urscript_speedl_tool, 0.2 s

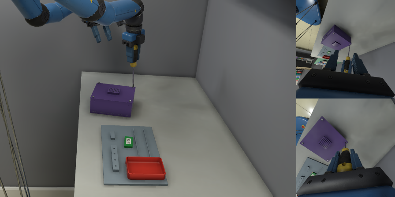R -7 519 1613, 7 99 14, 58 -15 80, 32. L -147 484 1741, 42 80 -44, 81 -11 58, 44. Base. Camera 735, 4 40 92, 99 -11 0

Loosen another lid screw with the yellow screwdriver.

speedl(in_tool([0.000, -0.007, -0.001, 0.01, -0.04, -2.12]), a=5) # right
rq_move(255) # right
speedl(in_tool([0.000, 0.000, 0.000, 0.00, 0.00, 0.00]), a=5) # left
rq_move(135) # left
set_base([0.000, 0.000, 0.00])
